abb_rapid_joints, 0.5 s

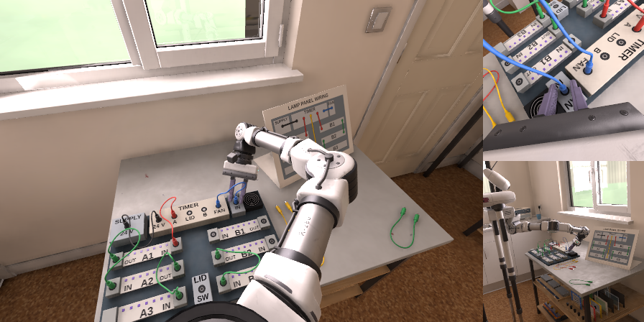R joints 55 91 -110 73 129 -102 -135, 677 -129 61, -61 35 -71, 50 87 0, 26. Torso joints 589. Base. Camera 249 -23 655, 70 -20 -69, -28 -96 0
MoveAbsJ [54.6,90.9,-110.3,73.1,128.9,-102.5,-134.9], vmax, fine, tool0;
g_MoveTo 25.6;
Set_torso [589.5];
Set_base [0.0,0.0,0.0];

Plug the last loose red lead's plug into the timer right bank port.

MoveAbsJ [52.2,94.2,-108.0,70.9,125.8,-105.9,-140.1], vmax, fine, tool0;
